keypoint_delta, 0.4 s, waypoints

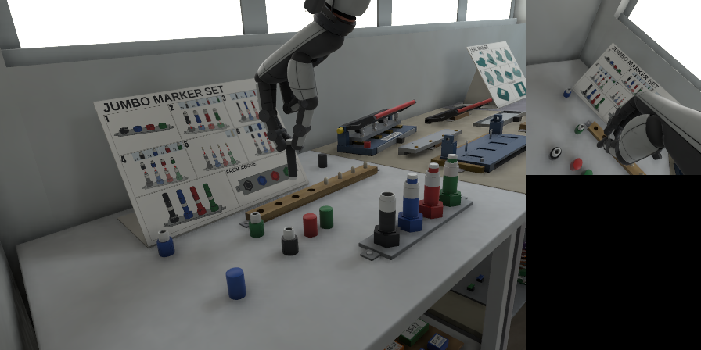R 35 146 618, 0 100 1, -77 -1 64, 5, tips 21 52 176, 34 79 178, 9 79 178, -14 61 79, -31 60 72. Base. Camera 1167, -3 32 95, 100 10 0

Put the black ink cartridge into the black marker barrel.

R635465415499500501507501494t501512496i498493498m500494498r500500500l501500500 B500500500
